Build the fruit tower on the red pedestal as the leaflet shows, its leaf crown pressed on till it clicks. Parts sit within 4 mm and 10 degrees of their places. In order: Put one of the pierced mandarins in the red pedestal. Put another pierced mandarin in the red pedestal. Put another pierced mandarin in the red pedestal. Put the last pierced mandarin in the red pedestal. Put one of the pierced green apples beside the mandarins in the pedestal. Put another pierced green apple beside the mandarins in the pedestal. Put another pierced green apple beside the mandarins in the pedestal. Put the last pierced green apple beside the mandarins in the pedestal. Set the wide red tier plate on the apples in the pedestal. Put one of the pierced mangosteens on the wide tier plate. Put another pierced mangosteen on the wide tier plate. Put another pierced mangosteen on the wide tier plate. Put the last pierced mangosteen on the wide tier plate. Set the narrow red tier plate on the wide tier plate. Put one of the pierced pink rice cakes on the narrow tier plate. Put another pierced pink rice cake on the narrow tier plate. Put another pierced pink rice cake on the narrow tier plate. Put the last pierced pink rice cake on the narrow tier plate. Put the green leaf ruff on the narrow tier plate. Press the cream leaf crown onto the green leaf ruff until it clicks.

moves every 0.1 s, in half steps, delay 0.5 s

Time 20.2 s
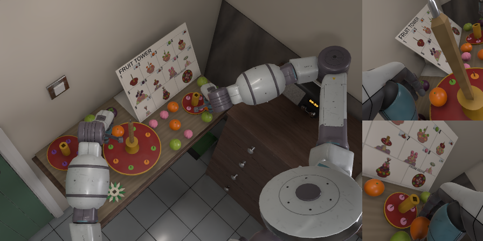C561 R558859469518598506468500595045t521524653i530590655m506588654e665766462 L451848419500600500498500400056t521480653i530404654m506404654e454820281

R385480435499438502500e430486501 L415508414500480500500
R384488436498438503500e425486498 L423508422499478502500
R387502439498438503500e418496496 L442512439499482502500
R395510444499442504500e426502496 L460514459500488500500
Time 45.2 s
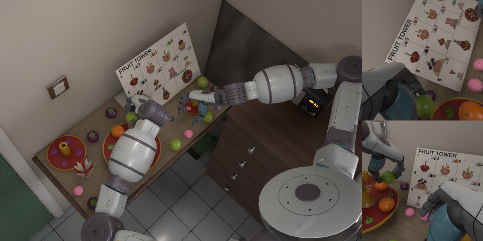C561 R539848447470591471430500572057t521519653i530596655m505597655e688776456 L481847441464593491524500403045t522474653i530408655m506410654e463820317

L499542497e501514491
L499534497
L498532499
R500500500 L500534500
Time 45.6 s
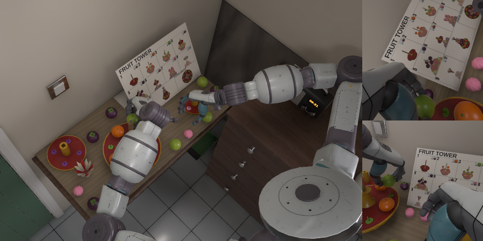C561 R539848447470591471430500572057t521519653i530596655m505597655e688776456 L481849441464593491524500403045t522474653i530408655m506410654e464822316

L500532500
L500528500
L500516500
hold
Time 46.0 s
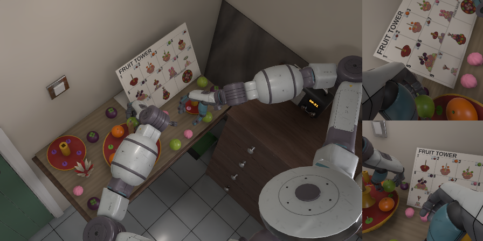C561 R538848447470591471430500572057t521519653i530596655m505597655e688776456 L481858440464593491524500403045t522474653i530408655m506410654e464825314

hold
Rt500499500i500502500m500501500 Lt502487498i499509498m500504499
Rt500497500i500503500m500503500 Lt501496500i500503500m500501500
Lt500501500i500499500m500499500
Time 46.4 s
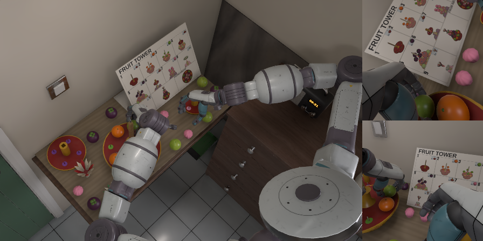C561 R539849447470591471430500572057t521519653i530596655m505597655e688776456 L481864440464593491524500403045t522474653i530408655m506410654e465828314

hold
Li500499500m500499500
Lt500501500i500499500m500499500
Lt500503500i500497500m500497500
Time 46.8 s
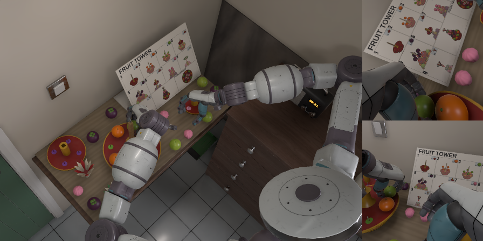C561 R539849447470591471430500572058t521519653i530597655m505597655e688776456 L481864440464593491524501403045t522475653i530408655m506410654e465828314

Lt500504500i500496500m500496500
Li500498500
hold
R502502501501500498500 L500496500
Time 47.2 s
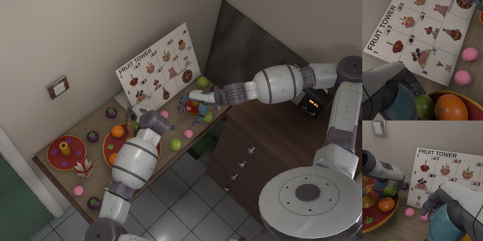C561 R538849447470591471430500572062t521517653i530599655m505600655e688776456 L481864440464593491524500403050t522477653i530406655m506408654e465828314

R507506504504508493500 L500474500
R513510506509520487500 L500446500i500501500e491472511
R520514509514532478500 L494414501e486454514
R526520515519542472500 L483394501499498497500e486446514
R533524522521546466500 L456390502501498496500e482444505
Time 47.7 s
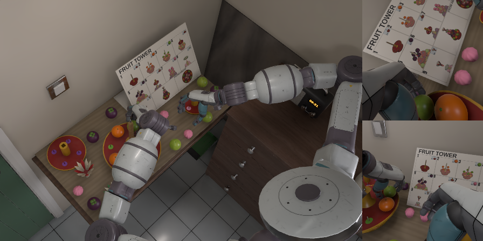C561 R539849447470591471430500572062t521517653i530599655m505600655e688776456 L481864440464593491524500403056t522480653i530403655m505404654e465828314

R538532530517548463500 L426402499501498491500e480448491
R540536534514548461500 L402420492502498489500e476458474
R542538538511546459500 L386430484503498488500e476464464
R542540538509546458500 L380452470503496488500e476476453
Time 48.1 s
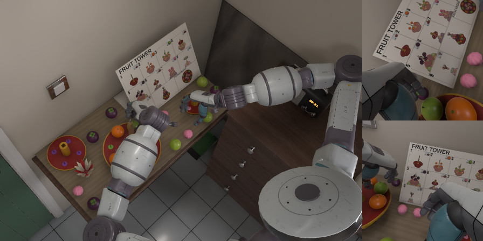C561 R542851450476595482444501583062t521517653i530599655m505600655e682775458 L480851440464593491524500403056t522480653i530404655m505404654e463820316

R539536536506546458500 L379466458504496486500e477484444
R532532531502548458500 L384484444503498488500e480494433
R525528527498546460500 L386496433505498489500e481500425
R515524520496538466500 L396512421505496489500e482508416
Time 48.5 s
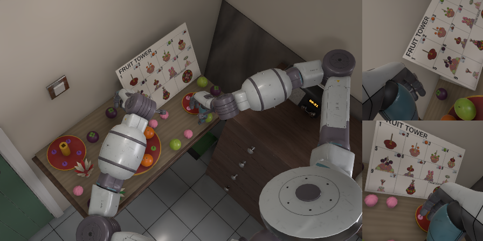C561 R551857457496600498476501597062t521517653i530599655m505600655e667772462 L464831439469595492526500403056t522480653i530404655m505404654e458810312

R510520514496528473500 L406524410505496489500e486514409
R506510506 L419534402503496488500e491518402
R503502502 L432540397504496486500e494518397
R503502499 L447552392503498488500e500522392
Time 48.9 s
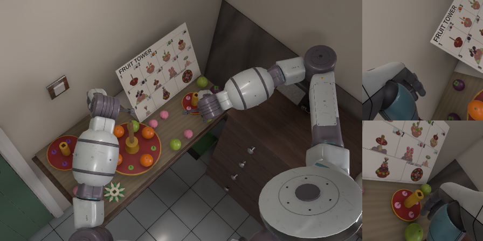C561 R559864463520598498506501600062t521517653i530599655m505600655e654772464 L443825431478597493528499404056t522480653i530404655m505404654e454808303

L455554391505498489500e506520391
L465558395503496488500e511516394
L475564404503496488500e514514404
L486554428504498491500
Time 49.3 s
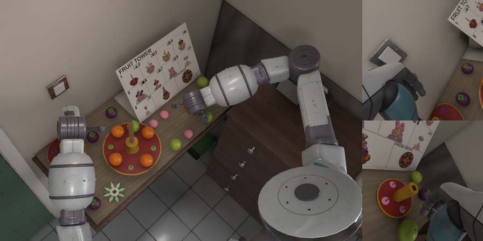C561 R562868466536593490527500596062t521517653i530599655m505600655e642774465 L420831411488599496530500405056t522480653i530404655m505404654e451812278

R502500501500502500500 L493542450502498494500
L500524476
hold
L499500502
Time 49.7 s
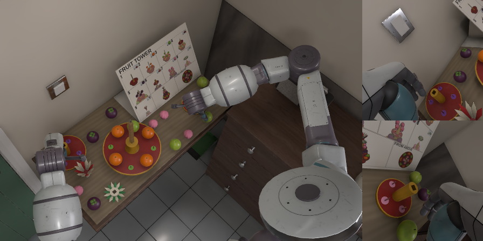C561 R563868466536593490526500596062t521517653i530599655m505600655e642774465 L412843388496600499532500405056t522480653i530404655m505404654e453815256

hold
hold
hold
R499520502
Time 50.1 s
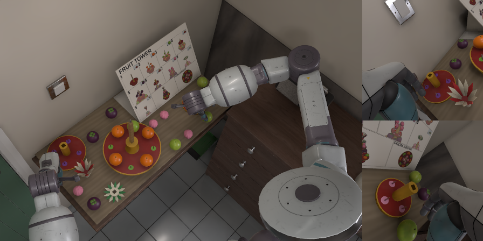C561 R563868466536593490527500596062t521517653i530599655m505600655e642774465 L411850379500600500533500406056t522480653i530404655m505404654e455816249

R499540504
R502552504
R501550503
R500542500
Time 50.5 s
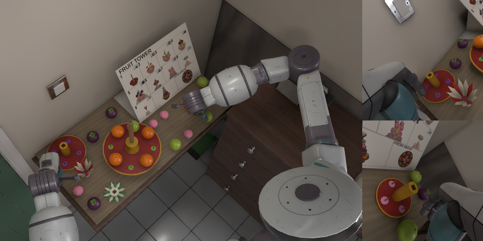C561 R563868466536593490527500596062t521517653i530599655m505600655e642774465 L411850379500600500533500406056t522480653i530404655m505404654e455816249

R500528500
R501514498
hold
hold
